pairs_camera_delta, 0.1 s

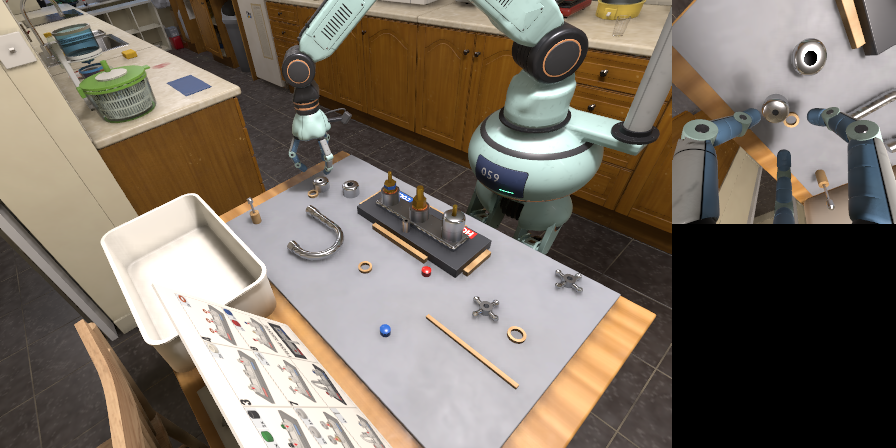R -47 -159 965, 13 75 65, -40 64 -66, 60, tips 0 -38 146, 33 19 147, -33 19 146. Base. Camera 1472, -12 -74 -66

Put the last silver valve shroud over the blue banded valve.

position x=-5 y=+15 z=+22 rotation rx=+0.7 ry=+1.0 rz=+2.1 thumb thumb_x=+0 thumb_y=+0 thumb_z=+0 index index_x=+0 index_y=+0 index_z=+0 middle middle_x=+0 middle_y=+0 middle_z=+0 | base forward=+0 left=+0 turn_left=+0.0
